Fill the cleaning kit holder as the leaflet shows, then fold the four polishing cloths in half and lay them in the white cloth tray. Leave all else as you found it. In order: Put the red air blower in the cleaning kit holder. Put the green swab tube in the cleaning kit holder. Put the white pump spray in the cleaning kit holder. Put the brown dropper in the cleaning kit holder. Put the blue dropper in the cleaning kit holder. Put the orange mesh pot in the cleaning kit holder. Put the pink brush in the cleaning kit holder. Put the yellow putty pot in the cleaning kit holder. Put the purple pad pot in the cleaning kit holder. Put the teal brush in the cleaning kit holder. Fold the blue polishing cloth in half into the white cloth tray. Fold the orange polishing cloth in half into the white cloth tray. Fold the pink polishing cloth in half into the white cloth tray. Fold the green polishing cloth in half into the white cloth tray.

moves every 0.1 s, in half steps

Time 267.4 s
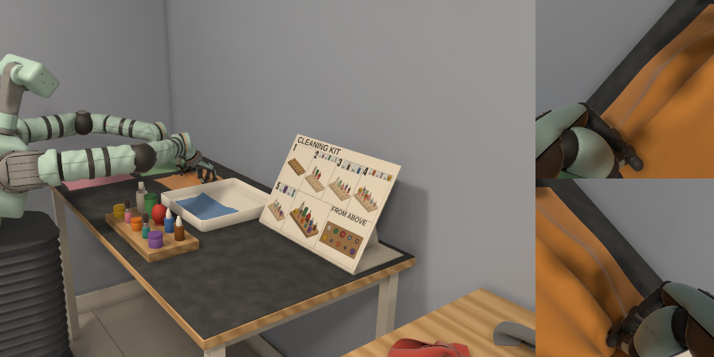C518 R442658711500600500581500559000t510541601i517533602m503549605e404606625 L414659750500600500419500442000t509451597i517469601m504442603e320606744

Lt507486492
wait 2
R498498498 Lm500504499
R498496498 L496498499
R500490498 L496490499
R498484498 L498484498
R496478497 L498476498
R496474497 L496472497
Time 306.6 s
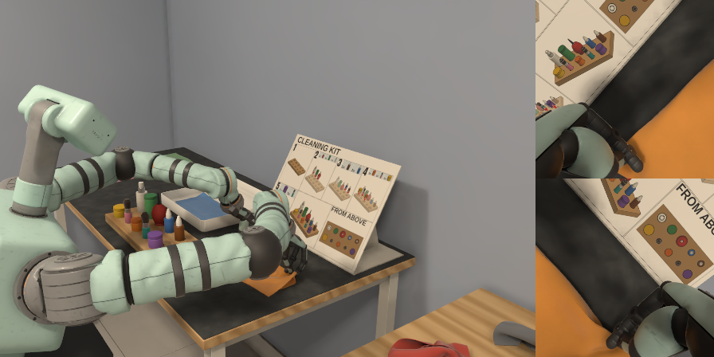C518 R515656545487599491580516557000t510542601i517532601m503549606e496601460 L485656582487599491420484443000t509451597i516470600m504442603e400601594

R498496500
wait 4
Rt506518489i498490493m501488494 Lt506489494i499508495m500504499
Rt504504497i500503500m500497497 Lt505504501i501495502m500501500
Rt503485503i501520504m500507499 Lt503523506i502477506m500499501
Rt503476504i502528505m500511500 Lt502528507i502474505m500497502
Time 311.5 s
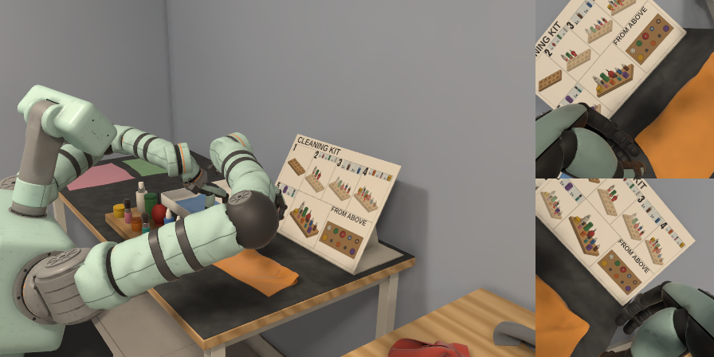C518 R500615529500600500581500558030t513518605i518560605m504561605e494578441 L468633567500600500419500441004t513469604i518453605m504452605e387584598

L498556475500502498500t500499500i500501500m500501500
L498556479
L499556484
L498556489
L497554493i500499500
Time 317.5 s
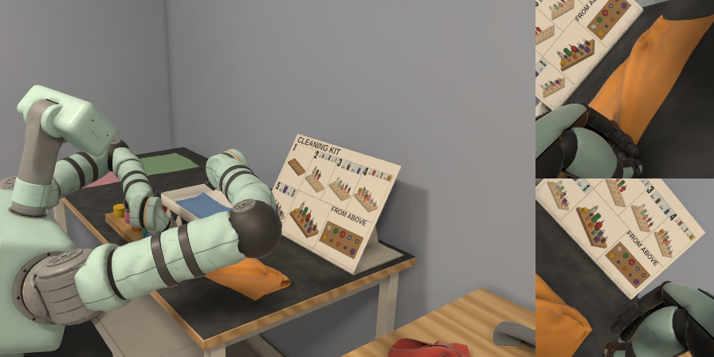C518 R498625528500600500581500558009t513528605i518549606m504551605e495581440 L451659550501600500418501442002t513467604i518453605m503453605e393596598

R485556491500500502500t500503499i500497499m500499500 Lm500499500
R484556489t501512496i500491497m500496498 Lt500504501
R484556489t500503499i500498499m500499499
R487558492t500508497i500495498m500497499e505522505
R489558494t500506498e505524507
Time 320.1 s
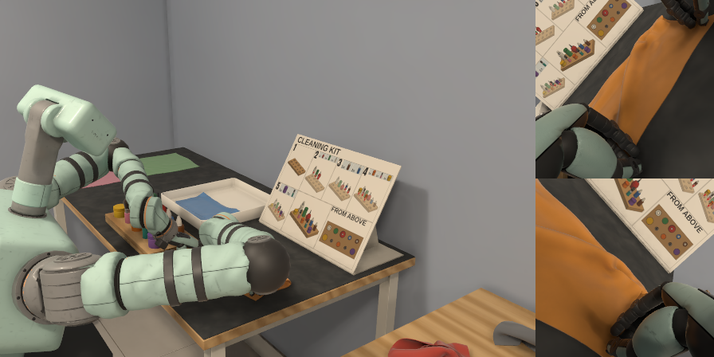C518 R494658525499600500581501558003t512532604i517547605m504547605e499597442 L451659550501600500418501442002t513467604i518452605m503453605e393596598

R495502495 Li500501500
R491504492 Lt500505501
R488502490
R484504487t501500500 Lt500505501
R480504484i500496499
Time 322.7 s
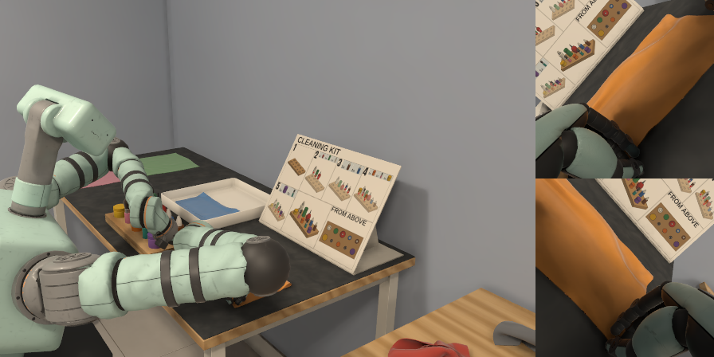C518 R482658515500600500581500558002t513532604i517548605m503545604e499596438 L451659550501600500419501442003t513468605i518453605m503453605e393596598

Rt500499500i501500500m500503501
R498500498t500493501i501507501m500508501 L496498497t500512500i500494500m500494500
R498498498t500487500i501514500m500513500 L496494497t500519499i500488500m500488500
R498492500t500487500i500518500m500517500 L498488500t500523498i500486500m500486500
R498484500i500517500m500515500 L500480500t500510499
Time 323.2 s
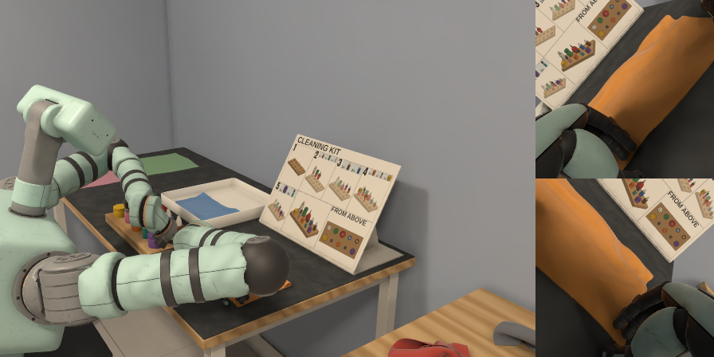C518 R482658515499600500581500558024t513522605i518559605m503558605e499596437 L451658550501600500418501442028t513484604i518443605m503443605e393595598

R498480500i499506500m500506500 L500474502t500501500
R500478502i500498500m500499500 L501474506500500502500t500495501
R503480507 L504482513
R508486512i500497500 L507490519t500497500
R510492514 L508496524
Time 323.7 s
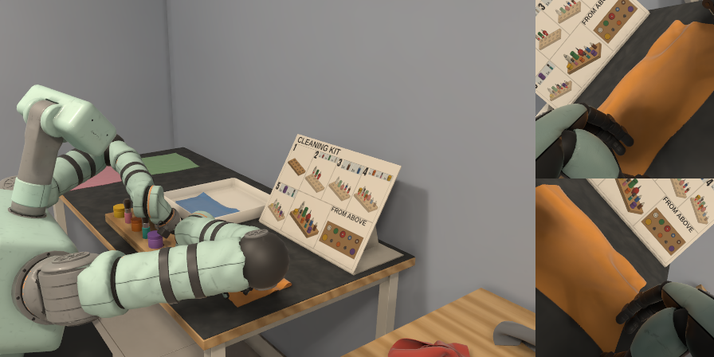C518 R483654516499600500581501558033t513517604i518563605m503562605e498593438 L452653553499600500419500442033t513484605i518438605m503438605e390592599

R512498514 L508498524
R510504514i500499500 L508500522
R507510509 L507506517
R501514504 L504512513
R500514502 L501518506
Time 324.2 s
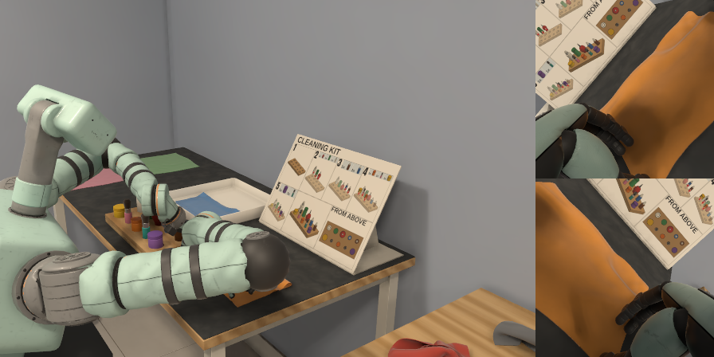C518 R486656519499600500581501558032t513517604i518562605m503562605e499595440 L455655559499600500418499442032t513483604i518438605m503438605e387595600

R500512500 L498516502
R498508498 L498510500
L498504498
R498498500
hold
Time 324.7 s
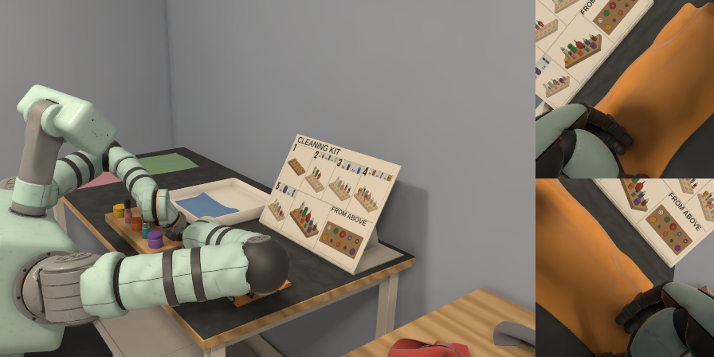C518 R486658520499600500581501558032t513517604i518561605m503562605e499597440 L455658559499600500419500442032t513483604i518438605m503438605e387597601

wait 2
L498498498
R498500498
R498502498 L498500500
R498502500
R498504500
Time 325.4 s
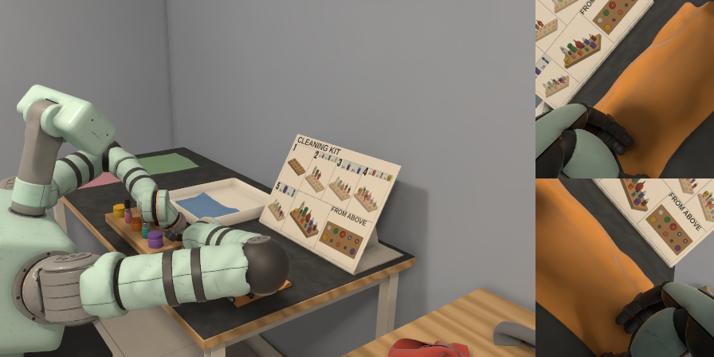C518 R486659520500600500581500558032t513517604i518561605m503562605e499597440 L455658559500600500418500442032t513483604i518438605m503438605e387597601

R498502498m500500501 L498500498
hold
hold
L500500500
Ri500501501
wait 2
L498500498m500500501
hold
Ri499501500
hold
Ri500499499m500499500 Lm501501500
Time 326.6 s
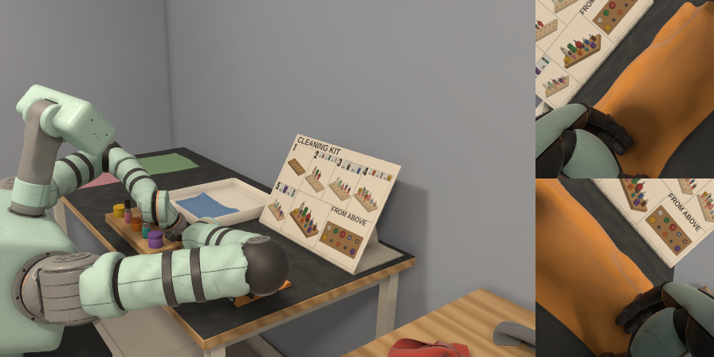C518 R486658520500600500581500558032t513517604i517561606m503562605e499597440 L455659559500600500419500442032t513483604i518438605m503438605e388598601

Rt500505500i500494500m500495500 Lt500495500i500504500m500505500
R498502498
Rm500495500 L498502498i500504500m500505500
R496502497t500504500i500492499m500494500 Lt500496500i500504500m500500499
Rt500504500i500497499m500495500 L496500497t500496500i500504500
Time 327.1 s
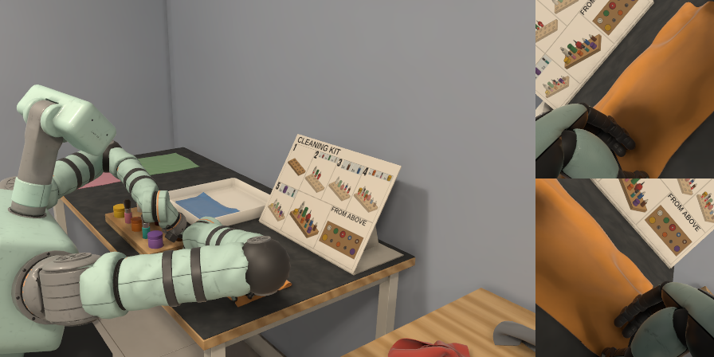C518 R486658520500600501581500558022t513523604i518558606m503556605e499597440 L455659559500600500418500442025t513479605i518444605m503439605e388598601

Rt500504500m500495500 Lt500495500i500504500
Rt500504500m500494500 Lt500495500i500504500m500499500
Rt500504500m500499500 Lt500495500i500505500
Rt500504500 L500502500t500494500i500505500
Rt500504500 Lt500493500i500505500
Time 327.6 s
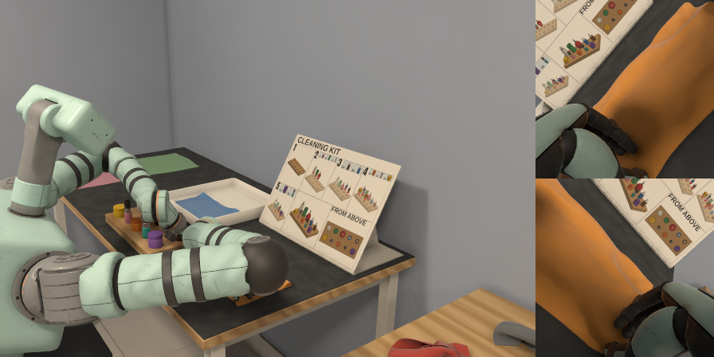C518 R486658520500600500581500558015t513528605i518556605m503556606e499597440 L455658559499600500418499442021t512477605i518450605m503439605e388598601

Rt500504500 Lt500498499i500505500
Rt500504500 L500502502i500505500
Rt499505500 L500500502i500506500
R496504497t499505500 L500500500i500506499
Rt500506499 Li500507499
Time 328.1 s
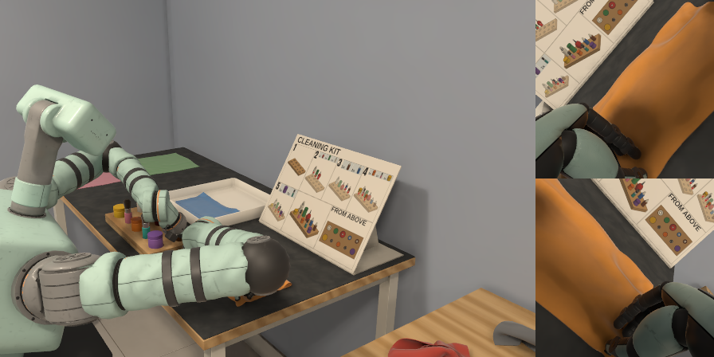C518 R486658520500600500581500558012t513532605i518556605m503557606e499597440 L455658559500600500419500442016t512476604i518456606m503439605e388598601

R498504498t500507499 Lt501494499m500501500
Rt500505499 Lt502485495i499510495m500504499
R498502498t501512495i500493498m500495498 L498502500t503475491i498514493m501508498
Rt502521490i499486496m501491497 Lt503475490i498513493m501509498
Rt503524487i499483494m501489496 Lm500508498
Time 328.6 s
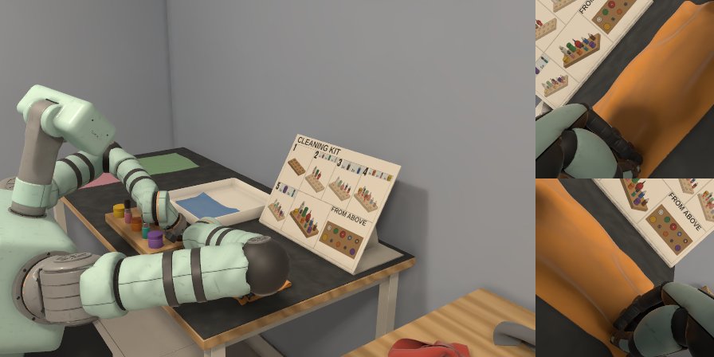C518 R486659520500600500581500558000t513540603i517553604m504553604e499597440 L455659559500600500418500442000t511465602i517463604m504446603e388598601

R496502499 Li498514492m500506499
Lt505482492i497515491m500504499
Ri500485495 L498500498
Lm500505499
R498504498 L498502500i498510494
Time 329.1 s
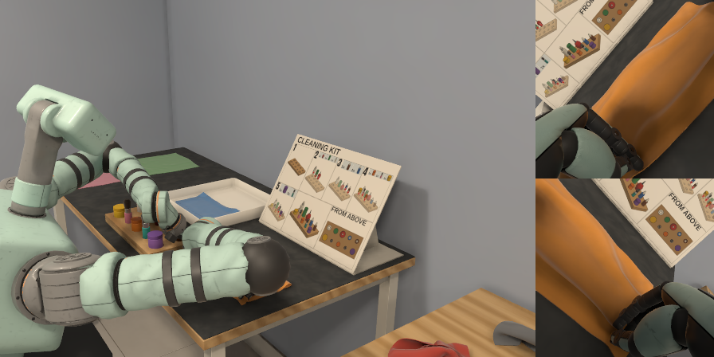C518 R486659520500600500581500558000t514541603i518553605m504552604e499597440 L455659559500600500418500442000t509459600i517469601m504447603e388598601

Lm500506499
hold
hold
hold
Lt506487494
hold
L498502500
Lm500506498
hold
Lt506486493
L498502500
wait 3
L498500500
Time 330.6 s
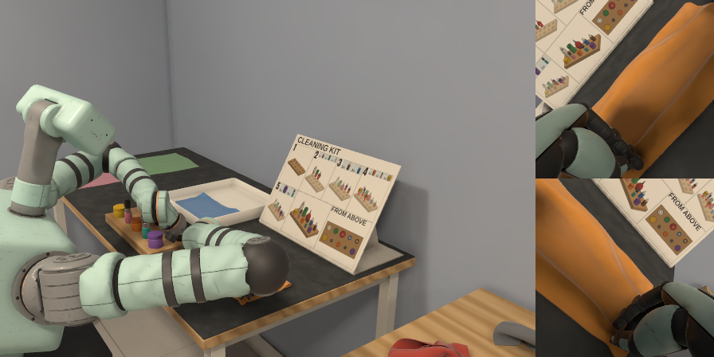C518 R486659520500600500581500558000t514541603i518553605m504552604e499597440 L455659559500600500418500442000t509458600i517468601m503447604e388598601

R498500500 L498496500
R498494500 L498490500
R498488498 L498484500
R496480497 L498478498
R496474499 L498474498
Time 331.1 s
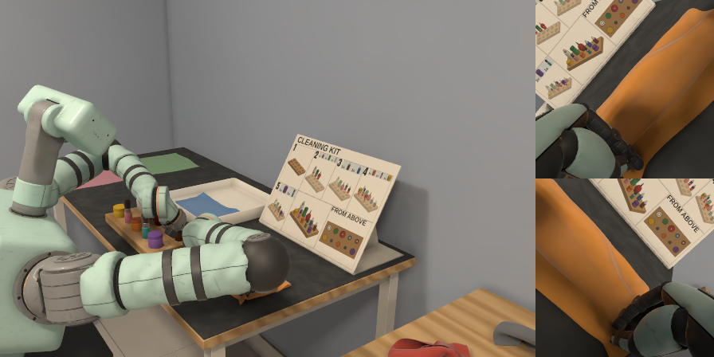C518 R486656520499600500581501558000t514541603i518553605m504552604e499596440 L455655559500600500418500442000t509458600i517468601m503448604e387596601

R498472500 L498474500
R500474498 L498474500
R500478498 L498476498
R498482500 L498482498
R498486500 L498486500
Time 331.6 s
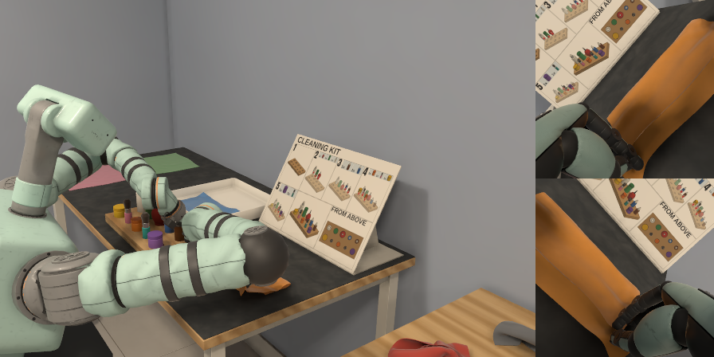C518 R486650520499600500581501558000t514541603i518553605m504552604e498592439 L455650559500600500419500442000t509458600i517468601m503448604e386592600

R498490500 L498490500
hold
hold
hold
R500494500 L500494500
R502488500 L502488500
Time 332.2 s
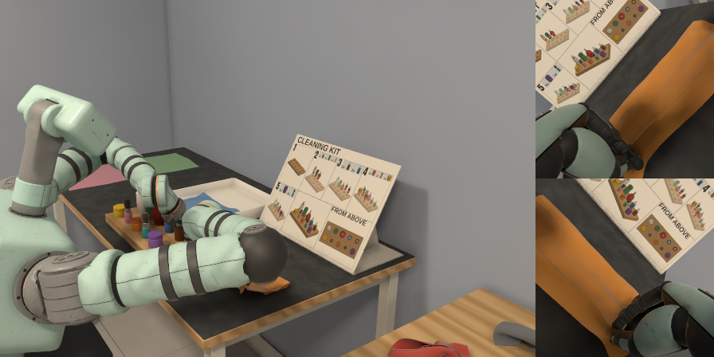C518 R486649520499600500581501558000t514541603i518553605m504552604e498591439 L455649559499600500418500442000t509458600i517468601m503448604e386591600

R504480503 L506480503
R507472505 L509472508
R511464508 L512464510
R512456510 L514456511500498498500
R514450511 L516450511
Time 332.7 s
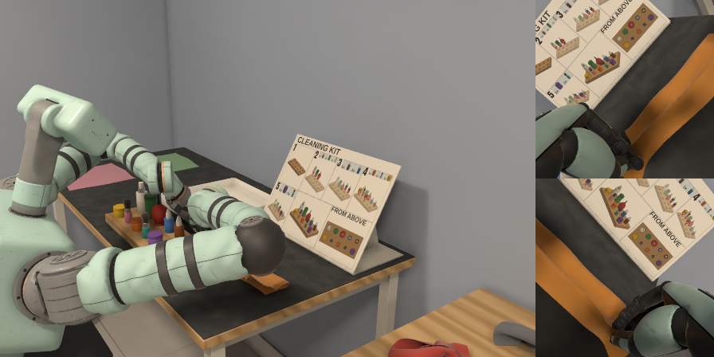C518 R489640522499600500581501558000t514541603i518553605m504552604e497588439 L459640562500600500419500441000t509458600i517468601m503448604e385588600

R516446511 L518448513
R516446511 L518446513
R516446513500500498500 L518446513
R514444511 L516446513
R512446510 L516446511
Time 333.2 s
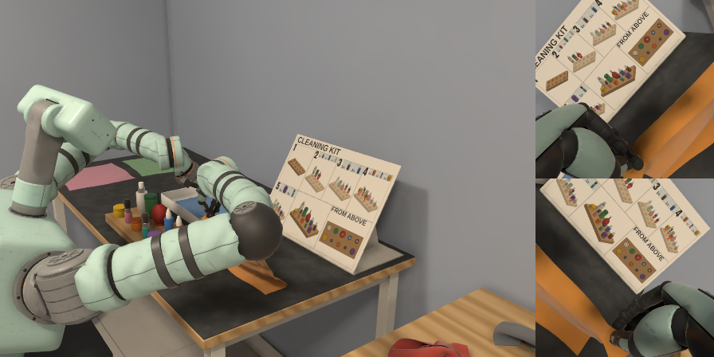C518 R494625526500600500581500558000t514541603i518553605m504552604e495581439 L464625566500600500419500441000t509458600i517468601m503448604e385582598

R512444510 L514444511
R513444508 L512446510
R513444508 L512444510
R511444508 L513444508
R509444508 L511444508
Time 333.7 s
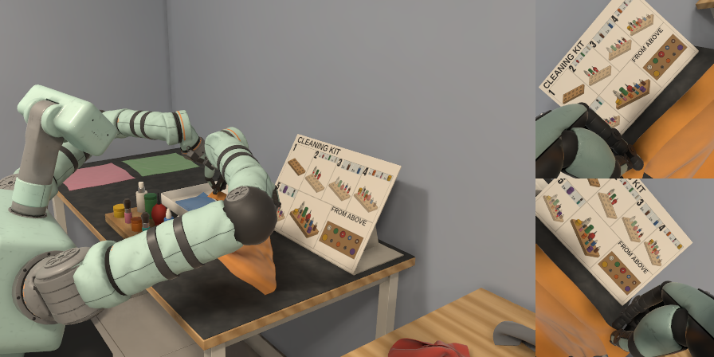C518 R498610528500600500581500558000t514541603i518553605m504552604e493576441 L468611569500600500419500441000t509458600i517468601m503448604e386576595

R509444508 L511444508
R509444506 L511444508
R509444506 L511444508
R509446506 L509446506
R507450507 L507448505
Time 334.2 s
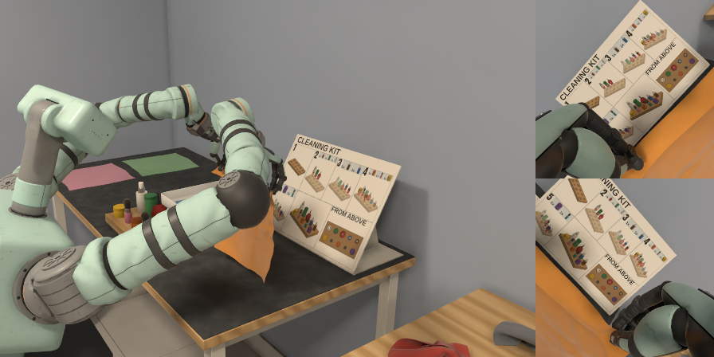C518 R501596531500600500581500558000t514541603i518553605m504552604e490570444 L471596571500600500419500441000t510458600i517468601m503448604e387571592

R505458505 L507458505
R506466503 L505468505
R504476503 L504476503
R500486500 L500484500
R498492498 L498492500
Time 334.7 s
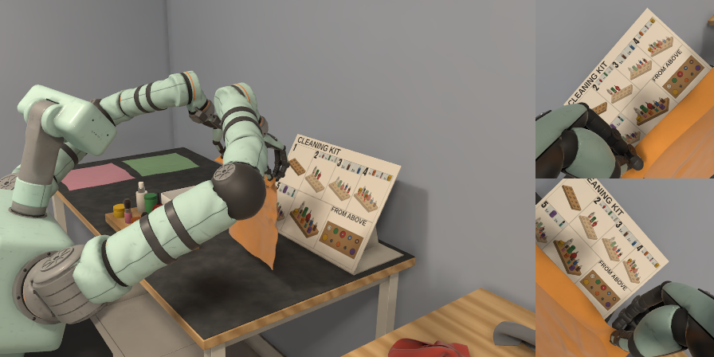C518 R502590532500600500581500558000t514541603i518553605m504552604e489568446 L473589572500600500419500441000t510458600i517468601m503448604e389568589

hold
R498496500
hold
hold
hold
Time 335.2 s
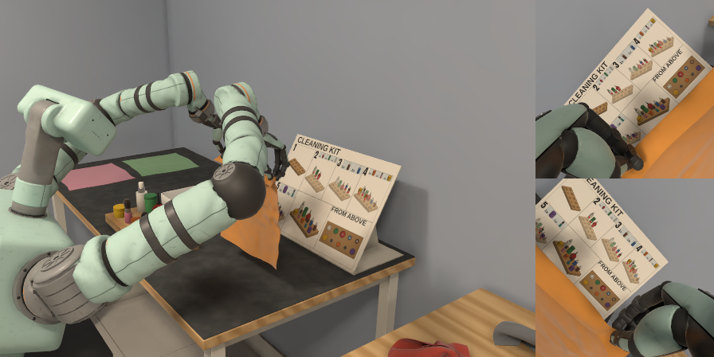C518 R502589532500600500581500558000t514541603i518553605m504552604e489567446 L473589573500600500419500441000t510458600i517468601m503448604e389568589

L498496498
hold
hold
hold
hold
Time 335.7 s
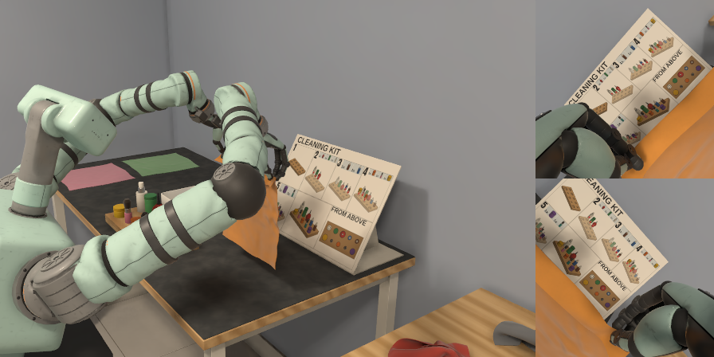C518 R502589532500600500581500558000t514541603i518553605m504552604e489567446 L473589572500600500419500441000t510458600i517468601m503448604e389568589

hold
hold
hold
hold
hold
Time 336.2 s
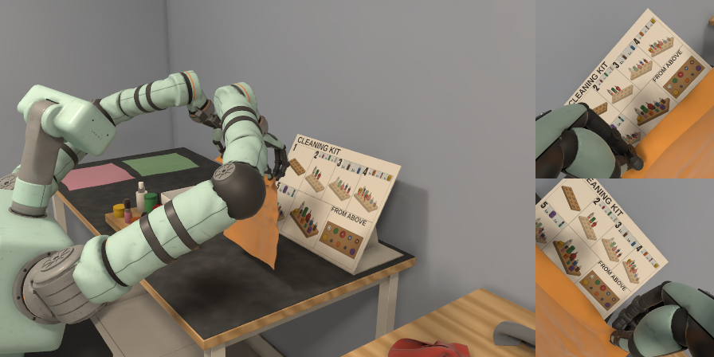C518 R502589532500600500581500558000t514541603i518553605m504552604e489567446 L473589572500600500419500441000t510458600i517468601m503448604e389568589

hold
hold
hold
hold
hold
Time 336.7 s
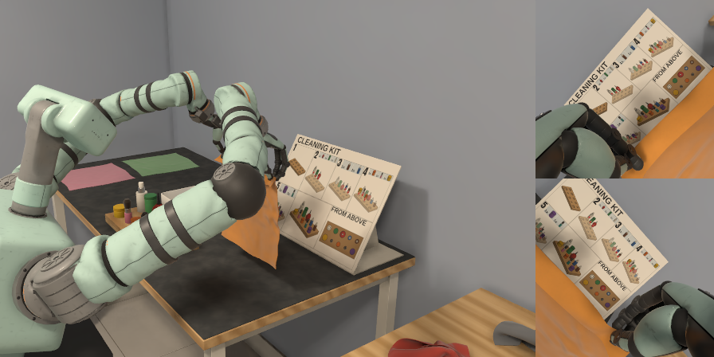C518 R502589532500600500581500558000t514541603i518553605m504552604e489567446 L473589572500600500419500441000t510458600i517468601m503448604e389568589

hold
B500501500
B501507500
B502516500
B503525500
